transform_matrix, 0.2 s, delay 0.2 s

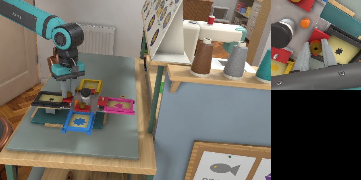R 623 -401 108, 0 0 -100, -87 -50 0, 24. Camera 641 -1324 620, 22 86 -46, 97 -19 11
matrix: 0.496 -0.869 0.000 0.623 -0.869 -0.496 -0.001 -0.401 0.001 0.000 -1.000 0.108; gripper: 0.024

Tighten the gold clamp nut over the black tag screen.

matrix: -0.508 -0.861 -0.003 0.622 -0.861 0.508 0.001 -0.402 0.001 0.003 -1.000 0.109; gripper: 0.000
